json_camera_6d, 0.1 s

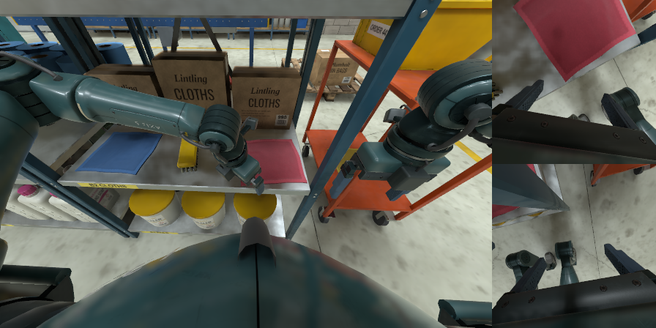R 247 61 343, 0 67 74, 100 4 -3, 110. L -7 36 454, 17 45 87, 72 55 -43, 110. Camera 1003, 0 -67 -74
{"right": {"position": [0.247, 0.061, 0.343], "rotation": [0.046, -0.743, 0.668, 0.999, 0.035, -0.030], "gripper": 0.110}, "left": {"position": [-0.007, 0.036, 0.454], "rotation": [0.676, -0.700, 0.233, 0.717, 0.551, -0.426], "gripper": 0.110}}

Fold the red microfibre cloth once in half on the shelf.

{"right": {"position": [0.256, 0.062, 0.341], "rotation": [0.046, -0.743, 0.668, 0.999, 0.034, -0.030], "gripper": 0.110}, "left": {"position": [0.028, 0.031, 0.458], "rotation": [0.416, -0.869, 0.268, 0.899, 0.350, -0.264], "gripper": 0.110}}
